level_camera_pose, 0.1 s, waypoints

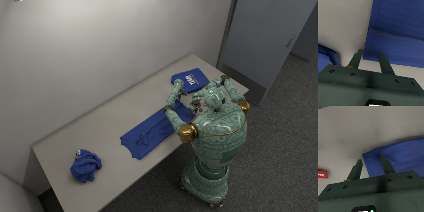R 269 1509 1137, -5 100 -5, -77 -7 -64, 52. L 133 1512 1306, -4 100 -4, -77 -6 -63, 49. Base. Camera 2342, -2 77 63, 100 3 0
R567877534495600495423493436052 L533878576496600496423494437049 B500500500

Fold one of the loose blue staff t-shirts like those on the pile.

R567881534495600495423493437052 L533882576496600496423494436049
